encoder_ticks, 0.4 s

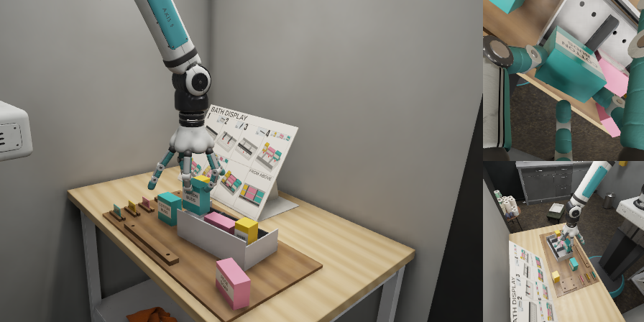R joints 13 36 116 -1 28 95, 516 -106 163, 1 -1 -100, -29 -96 1, 59, tips 0 -38 146, 100 -33 140, 23 34 146, -19 27 145, -93 -30 144. Torso joints 885. Base. Camera -63 -767 518, 72 62 -32, 67 -74 4
2195,2462,3363,2036,2361,3130,59,0,-38,146,100,-33,140,23,34,146,-19,27,145,-93,-30,144,885,0,0,2048

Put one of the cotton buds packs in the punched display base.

2190,2519,3349,2019,2314,3151,44,0,-32,144,101,-33,139,20,25,144,-20,27,145,-91,-30,145,885,0,0,2048
